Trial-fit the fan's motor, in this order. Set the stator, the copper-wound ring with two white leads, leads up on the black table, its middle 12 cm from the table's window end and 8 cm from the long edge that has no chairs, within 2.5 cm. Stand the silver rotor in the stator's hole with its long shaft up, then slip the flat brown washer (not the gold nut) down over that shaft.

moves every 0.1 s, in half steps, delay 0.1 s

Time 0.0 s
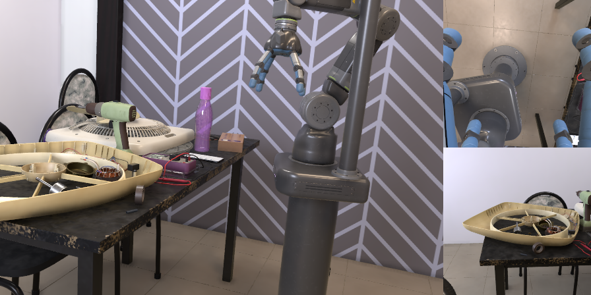C512 R539521558496599486447510585150t500414647i586500647m500586647r414500647e619468615

hold
R494500500497500500500t500506500i494500500m500494500r506500500
R486500503494502500500t500512500i489500500m500489500r511500500
R466500506489506500500t500511500i489500500m500489500r511500500
R445502511483510500500t500509499i490500499m500490499r510500499
R417502514475516500500t500506500i489500500m500489500r511500500
R393502519468518502500t500505500i489500500m500489500r511500500
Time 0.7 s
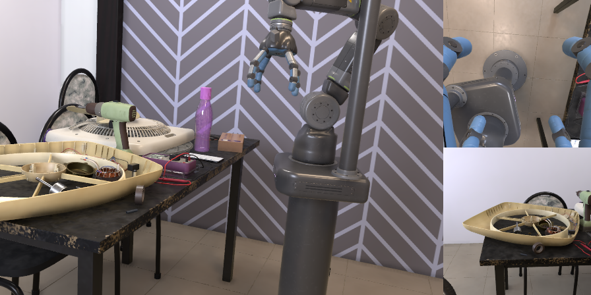C512 R535521558496598481450514585130t500427647i573500647m500573647r427500647e617467615

R375502523460522504500t500505500i488500500m500488500r512500500
R365502525458524504500t500507500i489500500m500489500r511500500
R360504526455526504500t500508500i489500500m500489500r511500500
R358504526455526504500t500508500i488500500m500488500r512500500
R353508528456528502500t500508500i489500500m500489500r511500500
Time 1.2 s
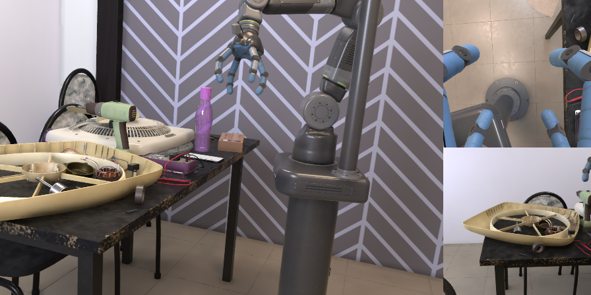C512 R510522562491590457462537585104t500437647i557500647m500557647r443500647e604463615

R348512528459530502500t500509500i495500500m500495500r505500500
R344522532466532501500t500509500i496500500m500496500r504500500
R342534534474536498500t500510500
R346550535489538495500t500503500i491500499m500491499r509500499
R352562538503540489500t500513497i477500494m500477494r523500494
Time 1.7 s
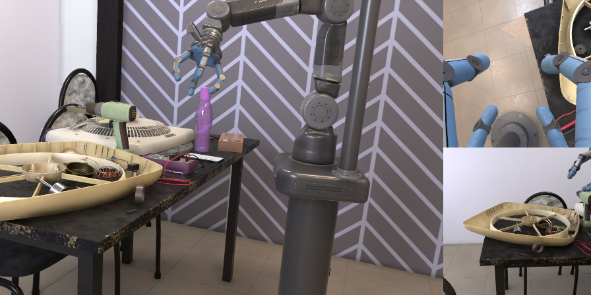C512 R483524566480576438477557579083t500449647i547500647m500547647r453500647e582460618

R366572535514540486500t500503500i498500500m500498500r502500500
R377576532522540483500t500501500i507500501m500507501r493500501
R390578530529538481500
R397580529532536481500
R400580529534534480500e393548461
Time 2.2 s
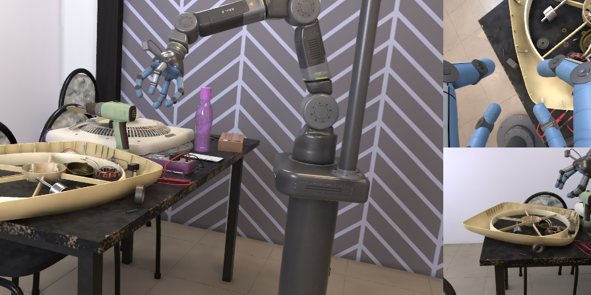C512 R452539575472583451507553585072t500455646i543500646m500543646r457500646e557464620

R400580529534534480500e396558435
R401580527534534480500e397572414
R403582529535534481500e395590407
R409588528534532480500e394610408
R416596524532528478500e391630417
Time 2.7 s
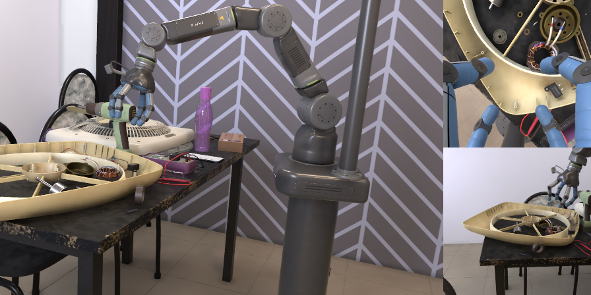C512 R433554581476594475532532589075t500455646i546500647m500545647r454500647e535477609

R437602517526520476500e404636435
R461602506519512477500e421626452
R482586502512506481500e446600470
R493564499507502487500e466570481
R497538500e481542490
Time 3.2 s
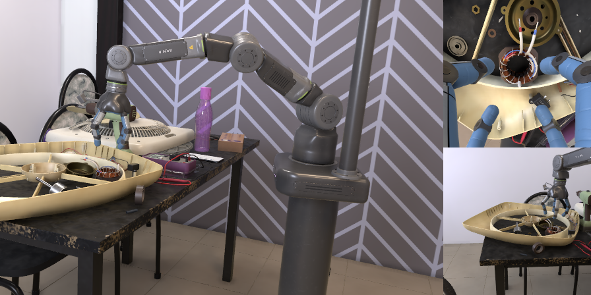C512 R420575586492600497550507586075t500455646i546500647m500546647r454500647e516502596

R497520500
hold
R500502500
hold
hold
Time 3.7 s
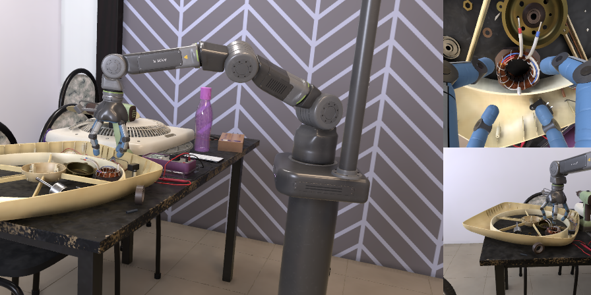C512 R419580586494600499550504586075t500455646i546500647m500546647r454500647e514507594

R501508501t500501500i499500500m500499500r501500500
R501518501
R503532503500498497500e498516487
R503542503e497522480
R503548503e498524476
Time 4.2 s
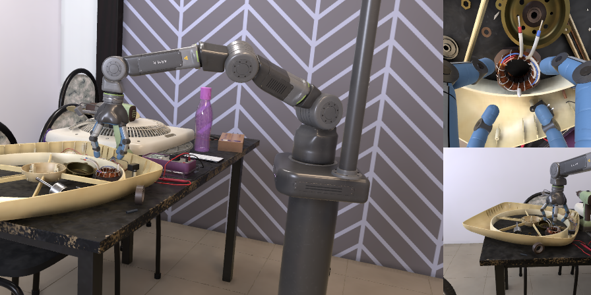C512 R420582586494600499550504586074t500455646i545500647m500545647r455500647e514507594

R501548504e500524477
R500544503t500499500e500524477
R499542501
R500536500
R500532500
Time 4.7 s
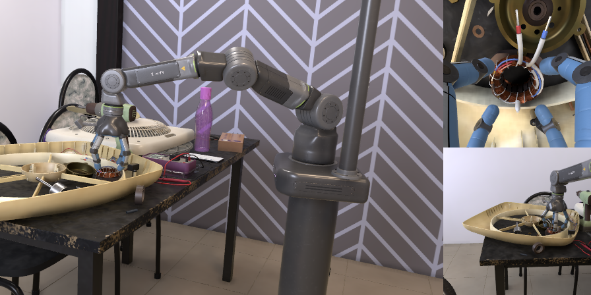C512 R420592587496600499550503587074t500455646i545500647m500545647r455500647e513513589

R500520500
Rm500501500
Rr499500500
Rt500502500i497500500m499501500r502500500
Rt500508500i495500500r505500500
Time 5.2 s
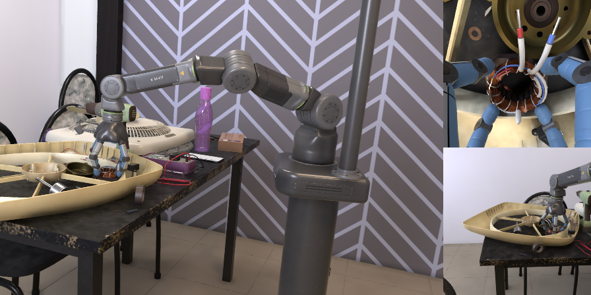C512 R420595586496600499550503587073t500455646i545500647m501543646r456500646e513515589

Rt500510500i495500500
Rt500499500i499500500m499500501r500501500
Rt500510497i482500495m499482496r517500495
Rt500521492i466500487m499465488r533500487
Rt500531487i456500478m499456479r544500479
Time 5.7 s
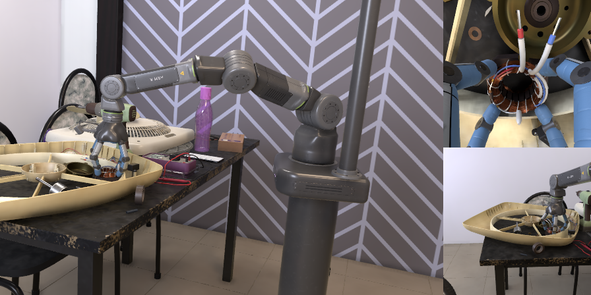C512 R420596586496600499550503587069t500458647i543500647m501543646r458500647e513515589

Ri457501479
Rm499459480r542501480
hold
hold
Rr541500480
